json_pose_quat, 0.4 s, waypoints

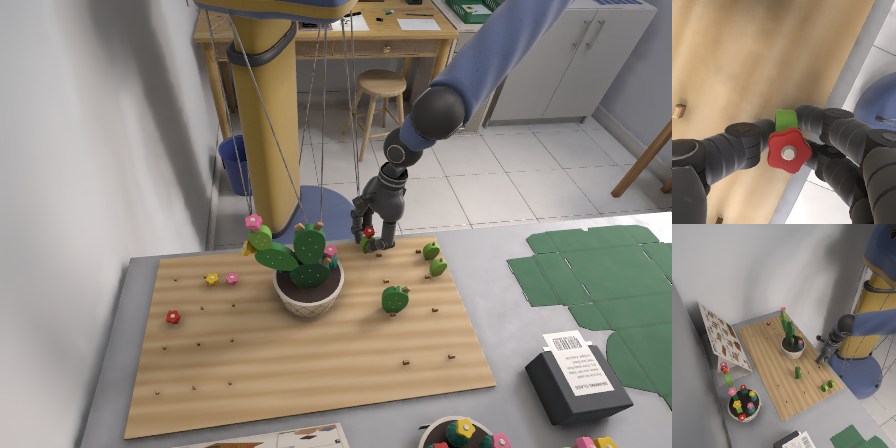R 359 -554 47, -12 -12 -99, -70 71 0, 10, tips 0 -16 176, 15 16 178, -15 16 178. Base. Camera 411 -1126 740, -15 65 -75, 96 28 4
{"arm": {"position": [0.359, -0.554, 0.047], "rotation": [0.079, 0.378, -0.922, 0.034], "gripper": 0.010, "thumb": [0.000, -0.016, 0.176], "index": [0.015, 0.016, 0.178], "middle": [-0.015, 0.016, 0.178]}, "base": [0.000, 0.000, 0.000]}

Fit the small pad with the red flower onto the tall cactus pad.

{"arm": {"position": [0.333, -0.595, 0.191], "rotation": [-0.027, 0.323, -0.946, 0.011], "gripper": 0.000, "thumb": [0.000, 0.003, 0.167], "index": [0.015, 0.001, 0.172], "middle": [-0.015, 0.001, 0.172]}}
